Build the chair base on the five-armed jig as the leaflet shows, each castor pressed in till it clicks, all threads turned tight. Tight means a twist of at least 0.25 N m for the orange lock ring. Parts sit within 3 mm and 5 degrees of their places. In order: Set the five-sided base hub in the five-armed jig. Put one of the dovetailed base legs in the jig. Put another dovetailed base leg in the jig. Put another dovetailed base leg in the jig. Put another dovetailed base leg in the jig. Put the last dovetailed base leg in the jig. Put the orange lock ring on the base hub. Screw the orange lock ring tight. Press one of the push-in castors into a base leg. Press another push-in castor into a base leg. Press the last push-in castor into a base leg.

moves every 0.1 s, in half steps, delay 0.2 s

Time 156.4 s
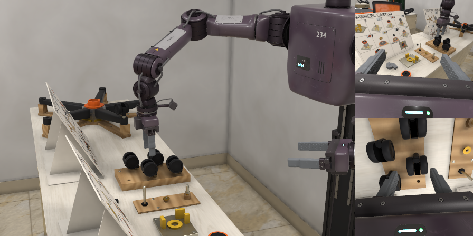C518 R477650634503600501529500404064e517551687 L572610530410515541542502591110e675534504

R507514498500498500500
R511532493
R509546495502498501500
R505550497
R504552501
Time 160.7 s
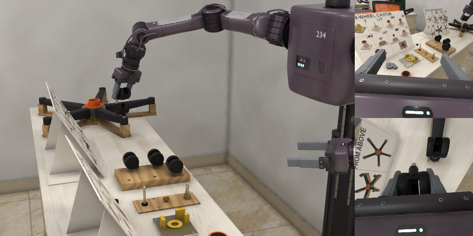C518 R441632738466593515567512574050e537549722 L572610531410515541542502591110e675534503

R501490524507486498500
R502494507
R503496500502500501500
hold
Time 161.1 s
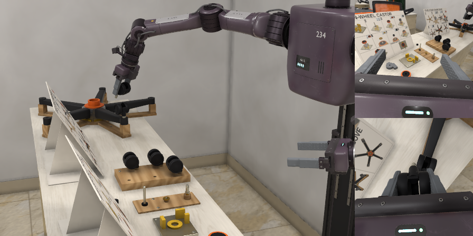C518 R440629746466593517553503585050e535549720 L572610530410515541542502591110e675534503

hold
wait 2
R504496495
hold
hold
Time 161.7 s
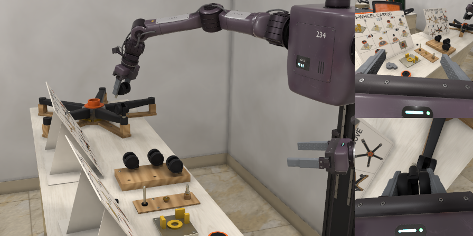C518 R440629746466592518553503585050e536549720 L572610530410515541542502591110e675534503

R504496498
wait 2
B500499501
B498494503
B497488506
B495482510
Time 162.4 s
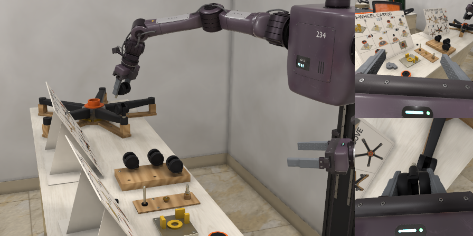C518 R440629746466592518553503585050e535549721 L572610531410515541542502591110e675534505

B494476513
B492470516
B491464520
B490460523
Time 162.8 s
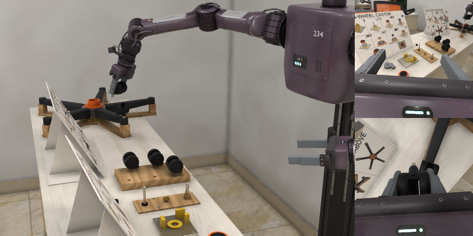C518 R435629748465592517551503586050e531549725 L573610536409515539539502592110e677534513

B490455525
B489451526
B487447529
B486444531
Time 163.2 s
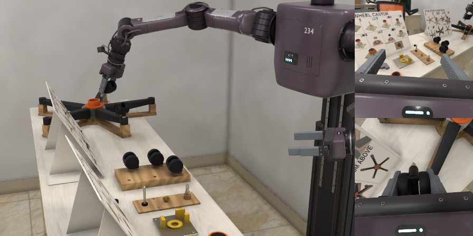C518 R423629752464592515545503589050e520549736 L575610550406515532533502594110e680534534

B486441532
B486439533
B486438534
B486437535
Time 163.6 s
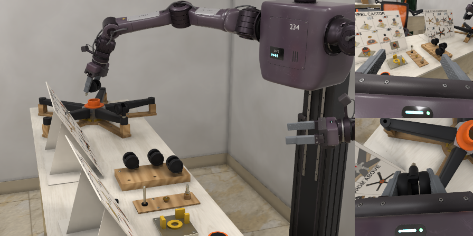C518 R406629756463592511536503593050e504549749 L576610570404515523524502597110e682534563

B485437535
B485437534
B486438534
B486440533
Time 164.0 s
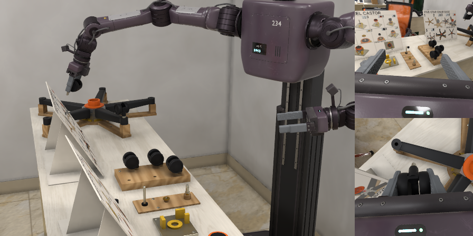C518 R385629759462592507526503597050e484549763 L574610592402515513513502599110e681534597

B486442532
B487445530
B488448529
B488452527
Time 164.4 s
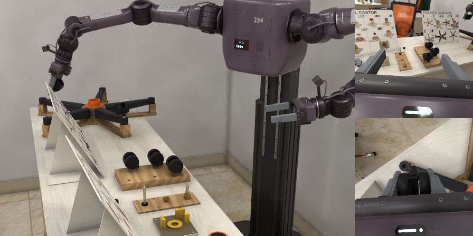C518 R365629760462592503516503599050e463549773 L570610613401515503503502600110e676534629

B489457524
B491461521
B492466518
B493472516
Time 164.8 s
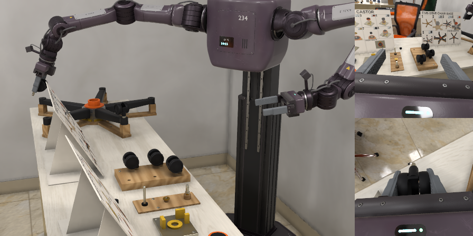C518 R348629759462592500507503600050e442549782 L566610632401515494494502600110e668534659

B494478513
B496484509
B497490505
hold
